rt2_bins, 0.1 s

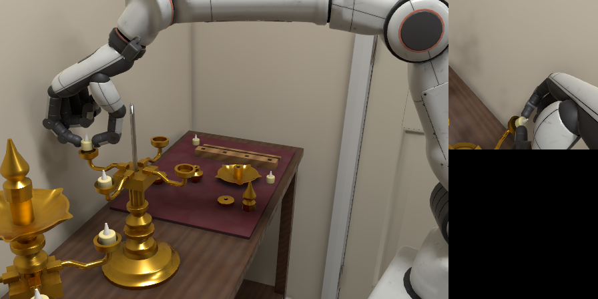R 669 341 973, 0 0 -100, 86 51 0, 6, tips 24 45 154, 25 83 157, 9 62 99, -14 58 88, -31 57 80. Base. Camera -2 868 1345, 52 -75 -42, -82 -58 2

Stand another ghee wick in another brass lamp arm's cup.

0 128 128 125 128 129 128 250 128 128 128 128 128 128 128 128 128 128 128 128 128 128 128 128 128 128
